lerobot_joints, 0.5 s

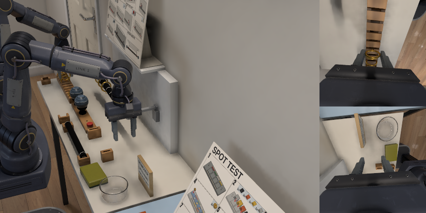R joints -31 11 -58 89 -9 76 -114, 392 -406 180, -1 0 -100, -100 -1 1, 50. L joints 1 8 -26 108 -17 57 72, 354 399 76, 0 0 -100, -100 -1 0, 46. Torso joints 406. Base. Camera 32 -1609 954, 33 82 -47, 92 -38 -2
{"right_j1.pos": -31.0, "right_j2.pos": 10.9, "right_j3.pos": -57.5, "right_j4.pos": 89.5, "right_j5.pos": -9.2, "right_j6.pos": 76.4, "right_j7.pos": -114.5, "right_grip.pos": 46, "left_j1.pos": 1.2, "left_j2.pos": 7.5, "left_j3.pos": -26.0, "left_j4.pos": 108.4, "left_j5.pos": -17.5, "left_j6.pos": 56.8, "left_j7.pos": 72.4, "left_grip.pos": 42, "t1.pos": 405.5, "forward.pos": 0.0, "left.pos": 0.0, "turn_left.pos": 0.0}

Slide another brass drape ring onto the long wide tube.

{"right_j1.pos": -30.9, "right_j2.pos": 11.0, "right_j3.pos": -57.5, "right_j4.pos": 89.4, "right_j5.pos": -9.1, "right_j6.pos": 76.4, "right_j7.pos": -114.5, "right_grip.pos": 46, "left_j1.pos": -9.0, "left_j2.pos": 0.5, "left_j3.pos": -17.5, "left_j4.pos": 103.3, "left_j5.pos": -20.5, "left_j6.pos": 74.3, "left_j7.pos": 87.3, "left_grip.pos": 37, "t1.pos": 405.5, "forward.pos": 0.0, "left.pos": 0.0, "turn_left.pos": 0.0}
